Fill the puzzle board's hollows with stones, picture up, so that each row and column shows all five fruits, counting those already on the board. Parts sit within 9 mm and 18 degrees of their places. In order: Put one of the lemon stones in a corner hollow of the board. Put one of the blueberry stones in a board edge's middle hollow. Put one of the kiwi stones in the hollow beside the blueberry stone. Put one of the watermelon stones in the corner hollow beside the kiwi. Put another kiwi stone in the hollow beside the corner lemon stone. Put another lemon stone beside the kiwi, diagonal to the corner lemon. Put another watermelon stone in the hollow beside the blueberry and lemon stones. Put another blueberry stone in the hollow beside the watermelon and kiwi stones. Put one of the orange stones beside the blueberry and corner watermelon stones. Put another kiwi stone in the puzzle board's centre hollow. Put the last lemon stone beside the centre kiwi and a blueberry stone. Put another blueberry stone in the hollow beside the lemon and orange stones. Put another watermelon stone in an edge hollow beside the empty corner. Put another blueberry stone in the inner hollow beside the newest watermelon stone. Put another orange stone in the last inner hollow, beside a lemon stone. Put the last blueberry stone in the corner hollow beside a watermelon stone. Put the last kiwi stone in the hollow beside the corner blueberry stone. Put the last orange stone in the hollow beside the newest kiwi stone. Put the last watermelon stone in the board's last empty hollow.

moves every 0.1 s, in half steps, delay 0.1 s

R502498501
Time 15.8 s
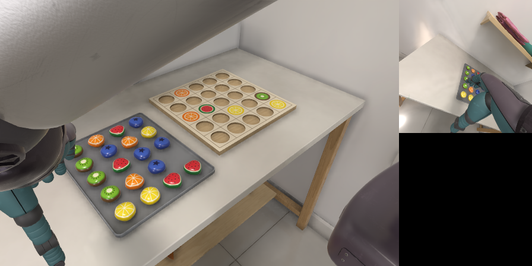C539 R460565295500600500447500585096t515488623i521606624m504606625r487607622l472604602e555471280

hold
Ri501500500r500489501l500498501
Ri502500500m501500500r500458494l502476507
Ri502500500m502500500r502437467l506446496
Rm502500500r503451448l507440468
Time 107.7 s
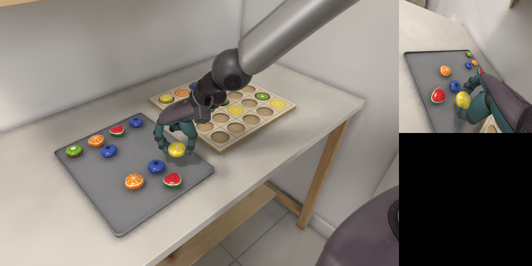C539 R489611375500600500405500533036t514519624i524570625m506571625r490542556l478542551e575495353

R559498605502552501500t501509499i500495499
R561498606502552501500t500508499i500496499
R559496605502550501500t500509499i499495499
R560496604500550500500t501510498m500496499
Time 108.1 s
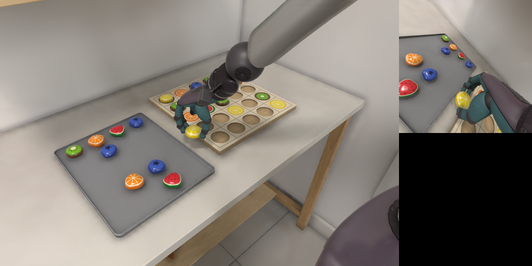C539 R500611394499600500421499561037t514519624i524570625m506571625r490543556l478542551e572492347

R560498604501550498500t501508498i499496499m500497499
R560498604501550498500t501509498
R560498604501550498500t501510499i499495499m500496499
R559498605502550501500t501511499i499494499
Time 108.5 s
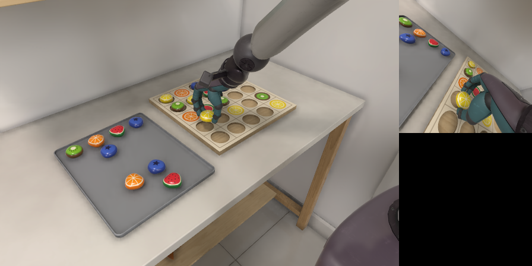C539 R509611411500600500441500581037t514519624i524570625m506571625r490543556l478542551e568493347

R561498606502550501500t501512498e469518513
R560498604502550501500t501510498e470522520
R560498604501550498500t501511498m500495499
R560498604501552498500t501509499m500496499
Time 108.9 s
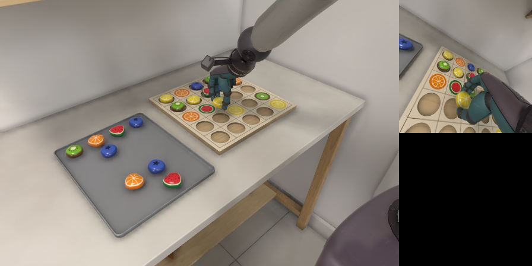C539 R519611428499600500466500594036t514519624i524571625m506571625r490543556l478542551e563496350

R558500603501550498500t501508499i500495499
R558504598502548501500
R551506587502542501500m500497499
R544510574502536501500
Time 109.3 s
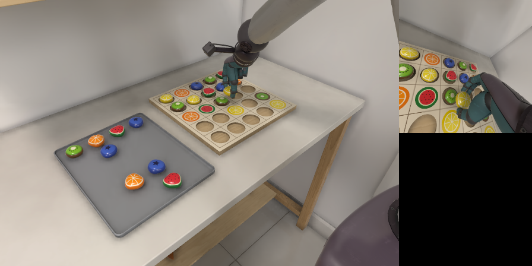C539 R528612445500600500493500600037t514519624i524570625m506571625r490543556l478542551e559502355

R531510551500526500500
R522514532500518500500
R510518517
R506522507
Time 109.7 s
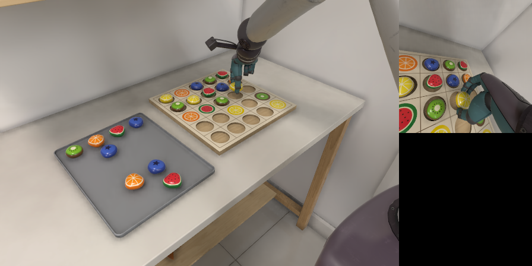C539 R532614452500600500505500600037t514519624i524570625m506571625r490543556l478542551e556506359

R502526501
R501524498
R501520498
R501514498
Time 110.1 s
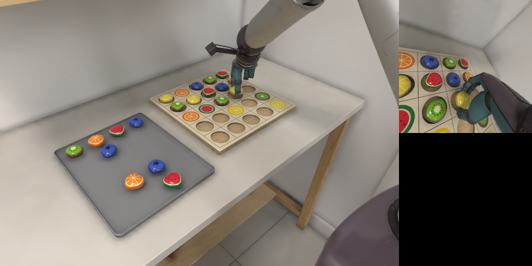C539 R532618452500600500505500600037t514519624i524570625m506571625r490543556l478542551e554509360

hold
hold
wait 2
Rt500504500i500498500m500498500
R502494501t499500500i500499500m500499500
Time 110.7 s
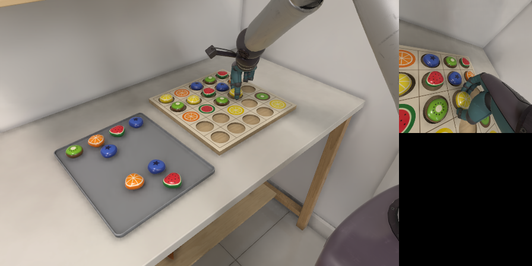C539 R532619452500600500505500600037t514519624i524570625m506571625r490543556l478542551e554509360

R503486499t500498500i500502500m500502500
R500476496500498500500t500496500i500504500m500504500
R488464480500490500500t501492500i500512500m500512500r500499502l500499501
R473460459500480500500t501494500i500510500m500510500r500497503l500499503
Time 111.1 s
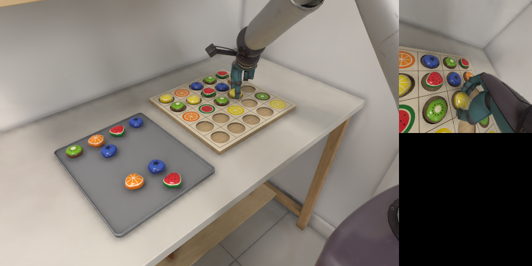C539 R532618452500600500505500600041t514516624i525572625m506573625r490543556l478542551e554508360

R457462435500468500500t501497500i499506500m500506500r500499505l500499503
R445472418500458500500r500499503l501499505
R438482406500452500500r500500502
R435490403500450500500t500501500r500500502l500500503
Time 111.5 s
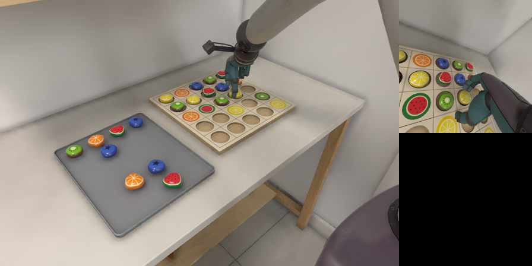C539 R526612444500600500491500600057t515511624i524582626m506582626r490541561l478540555e558502355

R435494403500450500500r500500502l500500502
R435496403500450500500r500500502
R435498403500450500500r500500502
R435498403499450502500r500500502l501500501
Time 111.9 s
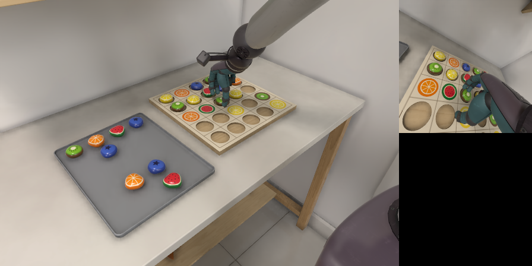C539 R514611426500600501460499592056t515511624i524582626m506582626r490541563l478540558e562496349

R435498403499450502500r500500502
R437498404499450502500l500499501
R435498403500450500500
R435498403500450500500
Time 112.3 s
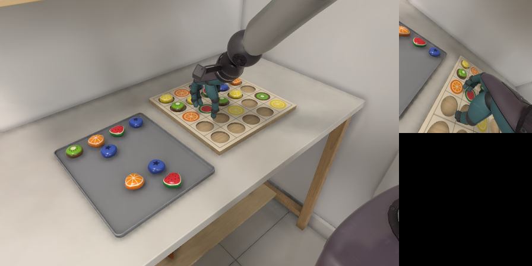C539 R504611411500600501436499577056t515511624i524582626m506582626r490541565l479539559e567494348

R435500403500450500500
R435500403497450501500
R437500404497452501500
R437500404499450502500
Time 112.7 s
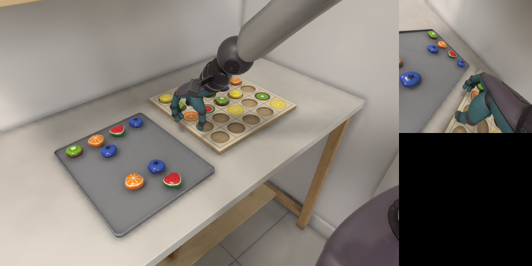C539 R493611395500600500417500556056t515511624i524582626m506582626r490541565l478539560e571496352

R437502404500450500500e511526543
R437506404500450500500e505534547
R442510412500456500500e498538549
R449514422499462502500e489538543
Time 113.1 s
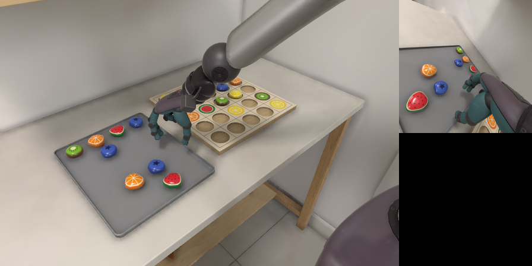C539 R482611380500600501405500531056t515511624i524582626m506582626r490541565l478539560e571500358

R464518445499472502500e487532533
R478518463499482502500
R490514481500490500500
hold
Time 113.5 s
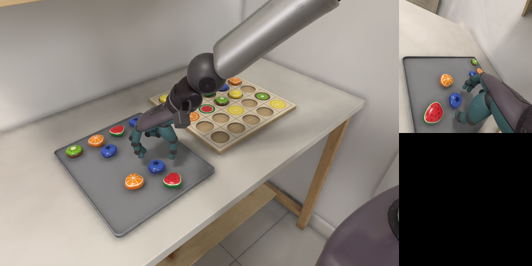C539 R476614371500600500401500515056t515511624i524582626m506582626r490541565l478539560e569504362

hold
hold
hold
R503518499
R503538499
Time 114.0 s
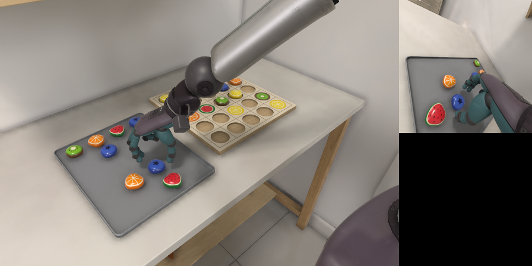C539 R475615370500600500401500514056t515511624i524582626m506582626r490541565l478539560e569504363

R503546499
R503538499
R503520499499500502500
R503508499
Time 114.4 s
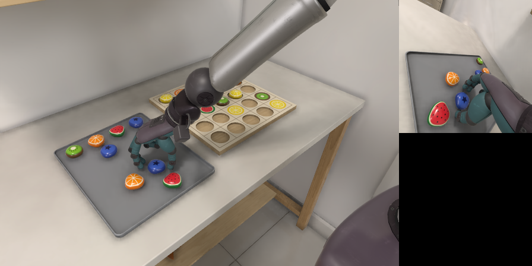C539 R475622370500600500401500514056t515511624i524582626m506582626r490541565l478539560e564506362

hold
hold
Rt500506500i500494500m500494500
Rt500512500i500488500m500488500
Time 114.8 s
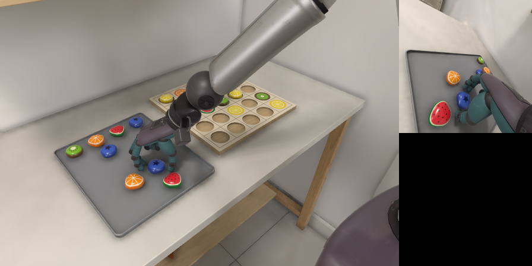C539 R475622370499600500401499514056t515511624i524582626m506582625r490541565l478539560e564506363

Ri500488500m500488500
Rt500510500i500494500m500494500
Rt500500499i500499500m500499500
Rt500505499i500498499m500498499l501500499
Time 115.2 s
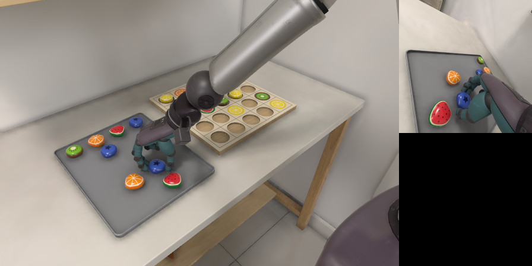C539 R476622370500600500401500514039t515517624i524571626m506572626r490541565l478539560e564506363

Rt501509498i499496499m500496498r500500497l501500497
Rt501512498i499495499m500495498
R502498501r500500497l501500497
R502490501t500512498i500495499m500494499r500500497l501501497
R504476501
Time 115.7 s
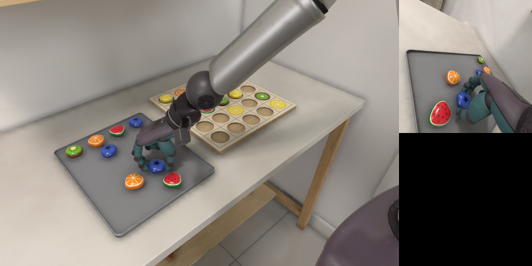C539 R476622370500600500401500514037t515519624i523570625m506571625r490541562l479539556e564506363

R513454516500508500500i500494499r500500497l500500498
R529438535500516500500l500500498
R549440565500530500500i499495499r500501497l500500498
R568454588500540500500
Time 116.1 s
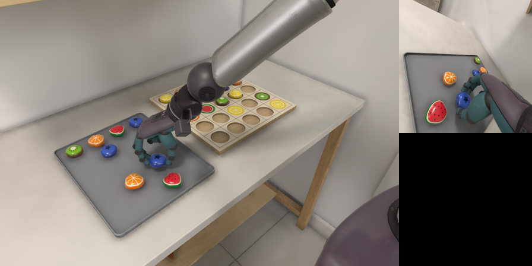C539 R477617372500600500402500518037t515519624i524570625m507571625r490540559l479540554e568504362

R580472603500548500500
R584484609500550500500t501512498r499501498l500501499
R584492609500552500500
R585496611500552500500t501510499m500495499r500501499l500501499
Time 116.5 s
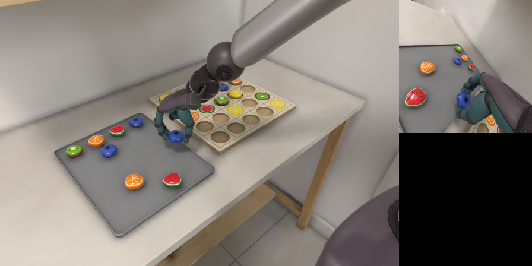C539 R488611387499600500409500540037t515519624i524570625m507571625r490542557l479540552e575498357

R585498611500552500500t500508499i500497499m500496499l500501499
R585498611502552501500t500510499m500495499r500501500
R584498609500552500500t500509499m499496499
R584498609501552498500
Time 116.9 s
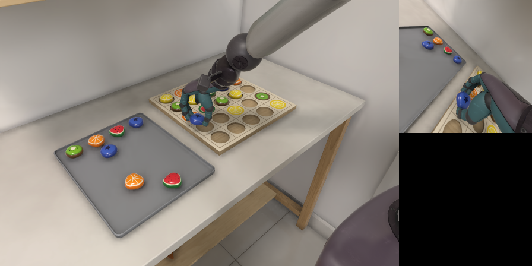C539 R502611405499600499424500565037t515519624i524570625m507571626r490543556l478541551e575496354

R585496611501552498500t500510498i499496499m500495498
R585498610501550498500t500511498i499495499m500494498
R583498611502550501500t500512498
R584498609502550501500e483520521
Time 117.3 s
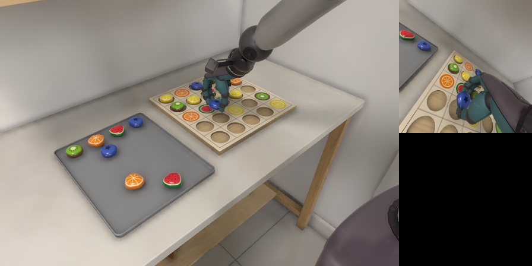C539 R517611426500600500449500586036t515519624i524570625m506571625r490543556l478541551e572497355

R583498611502552501500e481524527
R584498609501552498500
R584500609501552498500
R581504604501548498500
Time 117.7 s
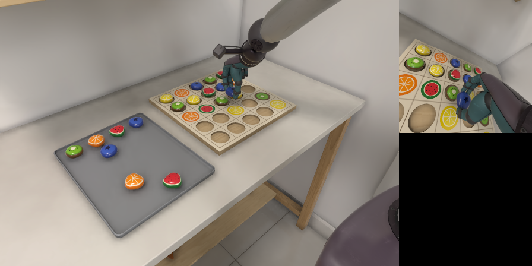C539 R530611444500600500476500597036t515519624i524570625m506571625r490543556l478541551e569501359

R572506594502544501500
R561508578502536501500
R544510556502526501500
R529514535501518498500
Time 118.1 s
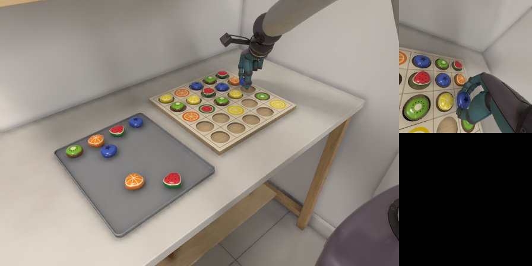C539 R541612457499600500498500600036t515519624i524570625m506571625r490543556l478541551e568506364

R515520517
R506522507
R502526501
R501524498
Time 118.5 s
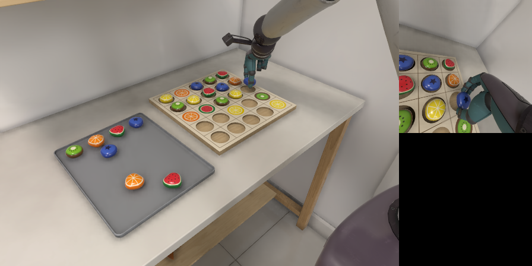C539 R544615462500600500506500600036t515519624i524570625m506571625r490543556l478541551e566509367

R501520498
R501514498
hold
hold
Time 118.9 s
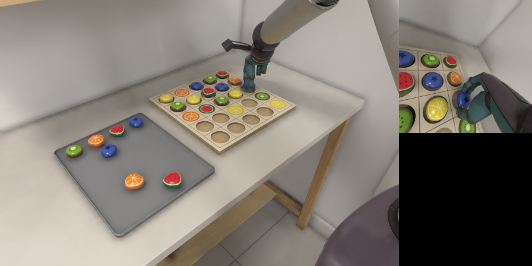C539 R544619462500600500506500600036t515519624i524570625m506571625r490543556l478541551e564511368

hold
Rt500509499i499496500m500495499
R501494498t500503500i500499500m500498500
R501486498t500499500i500501500m500501500
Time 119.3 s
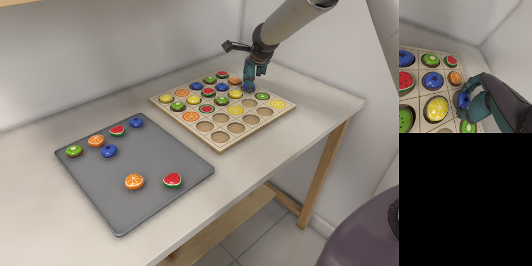C539 R544619462500600500506500600037t515518624i524570625m506571626r490543556l478541551e564511368

R500474494500498500500t500497500i500503500m500503500
R487464473500488500500t500495500i500505500m500505500
R474456447500478500500t500493500i500511500m500511500r500499502l500499503
R455462418500464500500t500495500i500509500m500508500r500498506
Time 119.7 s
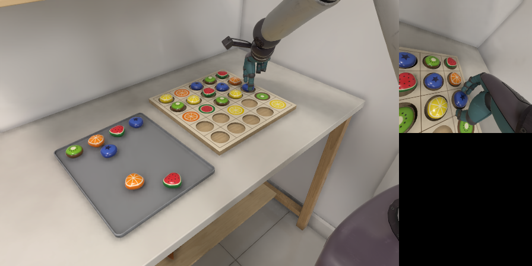C539 R543615460500600500503500600046t515514625i524574625m506575626r490543556l478541551e565509367

R443472395500456500500t500498500r500499504l501498506
R436484384500450500500l501499503
R434490379499448502500r500500502
R434494379499448502500l500500502
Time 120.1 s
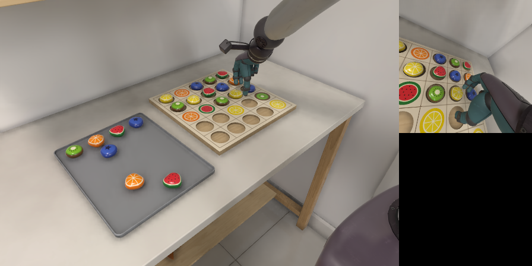C539 R534611444500600501479499598056t515511624i524582625m506582626r490541561l479539556e569501358

R435498377499448502500r500500502
R434498379500448500500r500500502
R434500379500446500500r500500502l500500502
R434500379500446500500r500500502
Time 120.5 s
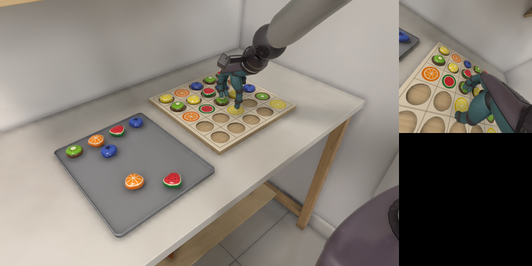C539 R522611422500600501448499585056t515511624i524582625m506582626r490541564l478539558e574494351

R436500380499448502500
R435498377499448502500r500499501
R435498377497448501500l501500500
R435500377498448499500
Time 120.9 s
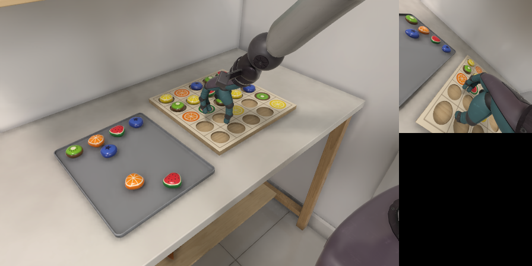C539 R512611405500600501428499569056t515511624i524582625m506582626r490541566l478539559e577493350

R434500379498448499500
R436500380500448500500
R434500379499448502500
R436502380499448502500
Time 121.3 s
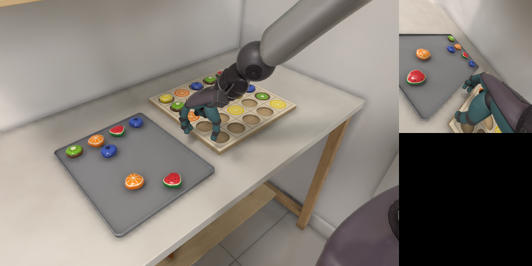C539 R501611386500600501411500545056t515511624i524582625m506582626r490540566l479539559e580493351

R436504380499448502500e499526540
R441508390500450500500e488530540
R447514401500458500500e480530539
R460518428499468502500e472526527
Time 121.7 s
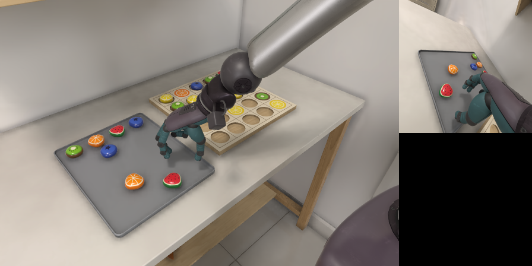C539 R491612367500600501402500518056t515511624i524582625m506582626r490540566l479539559e580496355

R476520452499480502500e473518519
R489516474e481512510
Re491506505
Re497504503
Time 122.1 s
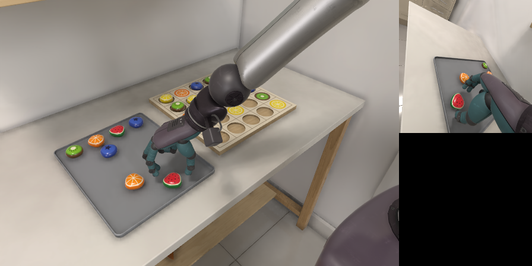C539 R486615359499600500400499506056t515511624i524582625m506582626r490540566l479539559e575499359

Re499502502
Re499500502
Re499500502
Re500500500
Re500502500
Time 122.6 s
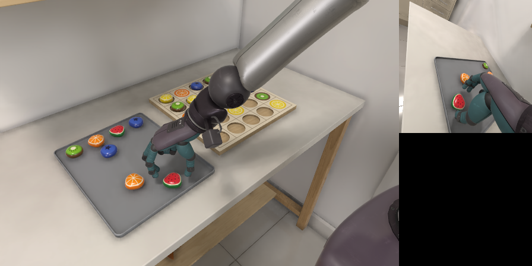C539 R486615359499600500400499506056t515511624i524582625m506582626r490540566l479539559e575499359

Re500502500
Re502502501
Re499500502
Re499500502
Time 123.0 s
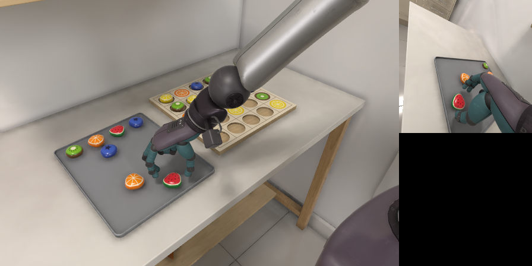C539 R486615359499600500400499506056t515511624i524582625m506582626r490540566l479539559e575499359

Re499500502
Re500502500
Re500502500
Re500500500
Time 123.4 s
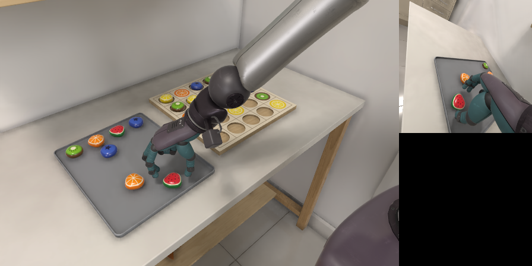C539 R486615359499600500400499506056t515511624i524582625m506582626r490540566l479539559e575499359

Re499500502
Re499500502
Re499502502
Re500502500
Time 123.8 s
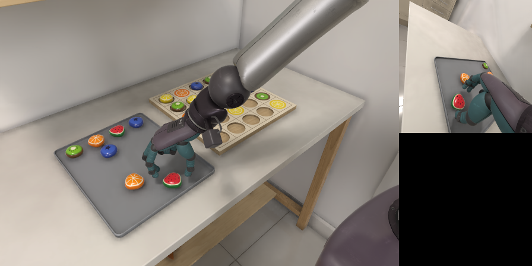C539 R486615359499600500400499506056t515511624i524582625m506582626r490540566l479539559e575499359

Re500502500
Re500500500
Re500500500
Re499500502
Re499500502
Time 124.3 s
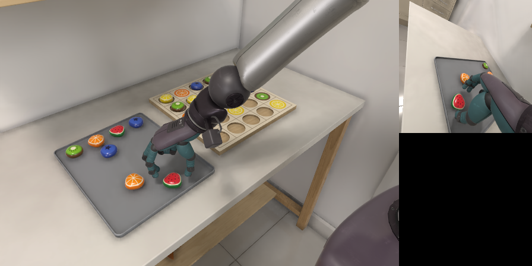C539 R486615359499600500400499506056t515511624i524582625m506582626r490540566l479539559e575499359

Re499502502
Re500502500
Re500502500
R503508499
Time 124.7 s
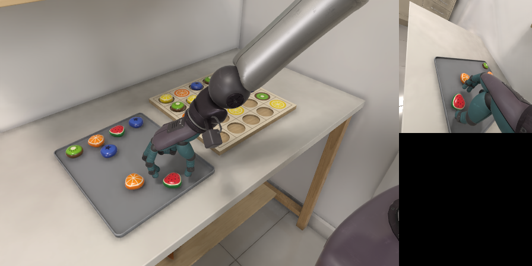C539 R486615359499600500400499506056t515511624i524582625m506582626r490540566l479539559e575499359

R502528501
R502540501
R502540501500498500500
R502528501
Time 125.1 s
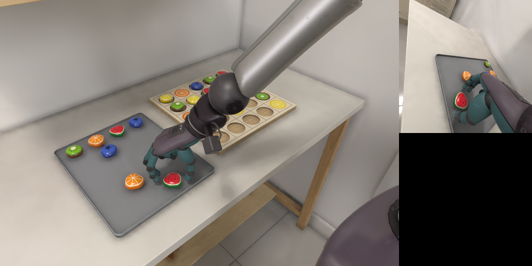C539 R486620359499600500400499506056t515511624i524582625m506582626r490540566l479539559e570500358

hold
R503506499500500500500
R503500499
hold
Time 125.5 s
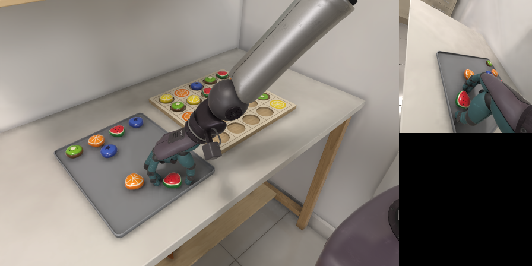C539 R486622359499600500400499505056t515511624i524582625m506582626r490540566l479539559e568500358

hold
Rt500506500i500494500m500494500
Rt500512500i500488500m500488500
Rt500512500i500488500m500488500
Rt500510500i500495500m500494500
Rt501501500i500499500m500499500
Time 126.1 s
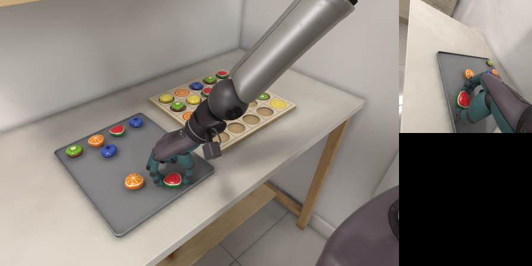C539 R486622359500600500400500505038t514518625i524572626m506571626r490540566l479539559e568500358

Rt501505499i499497499m500498499r500500499l500500499
Rt501509498i499495499m500496498r500500497l500500497
Rt501511498i499494499m500496498
Rt501513498i499493499m500495499r500500497l501500497
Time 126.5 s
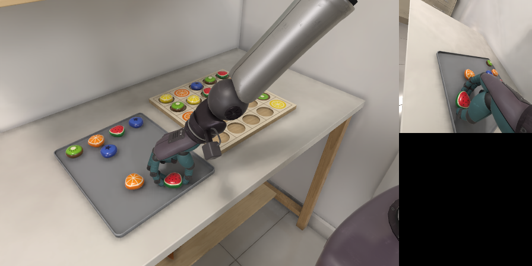C539 R486622359500600500400500505037t515519624i524571625m506570625r490540563l479539557e568500358

R501490498r500500497
R502480501l501501498
R506458513500504500500t501511498m500496499r500500497l500500498
R514444529500510500500t501509499i500495499m500497499l500500498
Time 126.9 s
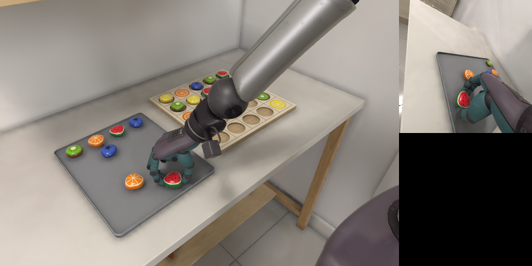C539 R486620359500600500400500506036t515519624i524571626m506569625r490540560l479540554e571500359

R527442562500522500500r500501497l500500498
R537452590500532500500t501510498i499494499m500496499l500501498
R545468613500540500500t501511498
R550480623500542500500t501513498i499493499m500495499r499501499l500501499
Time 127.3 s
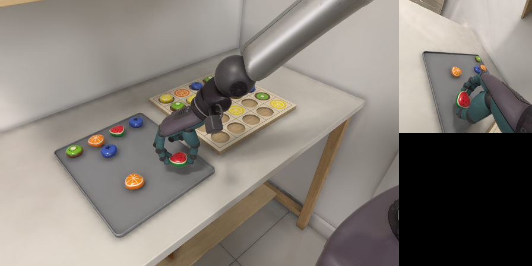C539 R491612371500600500402500521036t515519624i524571626m506570625r490541557l479540552e582499360

R552490628500544500500l500501499
R552496628500544500500r500501499
R550500623502544501500m500495498r500501499
R548502618502542501500e500504506
